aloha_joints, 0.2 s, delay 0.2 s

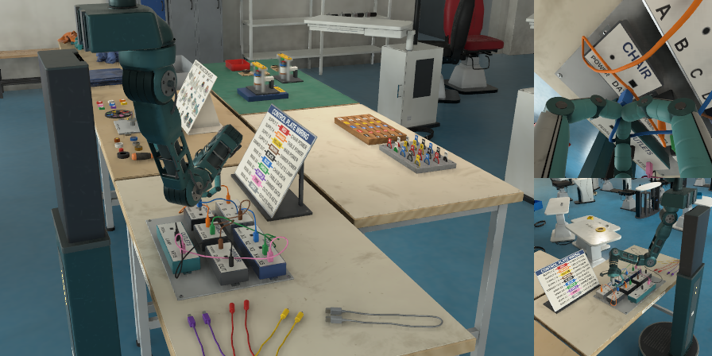R joints -40 14 99 49 -98 131, 285 319 925, -25 5 -97, 30 -95 -13, 1, tips 0 -10 136, 6 3 135, -8 5 137. Torso joints 757. Base. Camera -252 -1478 1744, 37 85 -37, 92 -40 0
[-0.703, 0.247, 1.726, 0.847, -1.715, 2.280, 0.01, 0.000, -0.010, 0.136, 0.006, 0.003, 0.135, -0.008, 0.005, 0.137, 0.757, 0.000, 0.000, 0.000]

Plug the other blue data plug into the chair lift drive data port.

[-0.679, 0.213, 1.735, 0.829, -1.628, 2.353, 0.00, 0.000, -0.006, 0.134, 0.004, 0.002, 0.133, -0.003, 0.002, 0.133, 0.757, 0.000, 0.000, 0.000]
